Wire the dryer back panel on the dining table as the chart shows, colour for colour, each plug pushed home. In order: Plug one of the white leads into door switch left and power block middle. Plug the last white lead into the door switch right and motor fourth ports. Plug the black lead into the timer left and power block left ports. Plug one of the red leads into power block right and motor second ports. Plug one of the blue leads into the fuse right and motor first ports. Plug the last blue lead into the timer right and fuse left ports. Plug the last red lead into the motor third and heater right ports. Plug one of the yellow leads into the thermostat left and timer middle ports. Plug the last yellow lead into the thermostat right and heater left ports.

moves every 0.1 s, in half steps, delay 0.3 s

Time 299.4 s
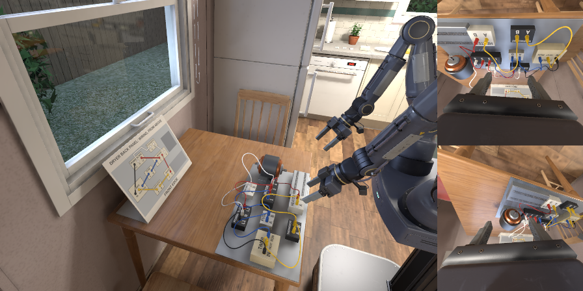C534 R619660493441581495508500400080e681539500 L581660414447581525457500410080e627540375

done
